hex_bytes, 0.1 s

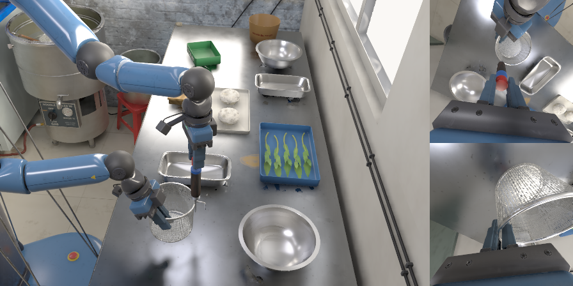R -97 902 736, 49 87 -7, 23 -5 97, 10. L -18 711 787, 0 100 -1, -33 0 94, 26. Base. Camera 1796, 3 64 77, 100 -4 0

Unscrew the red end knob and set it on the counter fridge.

800800800800800800FFF8548747D083D7BD83BFFF800800800
